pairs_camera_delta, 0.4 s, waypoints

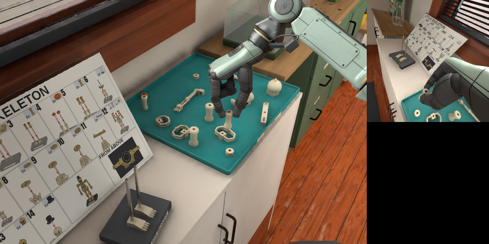R 108 -28 885, 1 91 41, -100 2 -1, 5, tips 20 39 149, 22 71 150, 8 54 76, -13 51 67. Camera 694, 0 -78 -63

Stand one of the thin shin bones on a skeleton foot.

position x=-112 y=+16 z=-109 rotation rx=+0.1 ry=+13.8 rz=+12.3 grip=-5 thumb thumb_x=+2 thumb_y=+11 thumb_z=-3 index index_x=+1 index_y=-10 index_z=-3 middle middle_x=+0 middle_y=+0 middle_z=+0 ring ring_x=+0 ring_y=-1 ring_z=+0
